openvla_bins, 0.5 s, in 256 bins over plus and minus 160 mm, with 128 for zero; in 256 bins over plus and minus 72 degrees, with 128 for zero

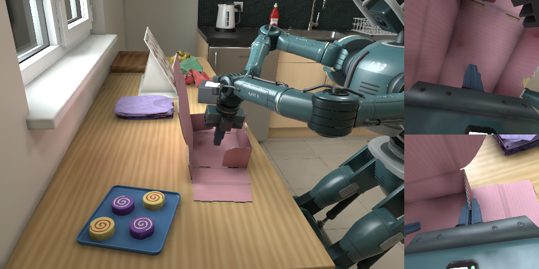R 20 -43 1116, -68 67 31, -3 -44 90, 3. L 48 20 989, -19 75 63, 98 7 20, 0. Base. Camera 488, 4 -90 -43

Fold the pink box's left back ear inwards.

131 132 130 128 128 128 0 123 119 37 161 84 91 0 128 128 128
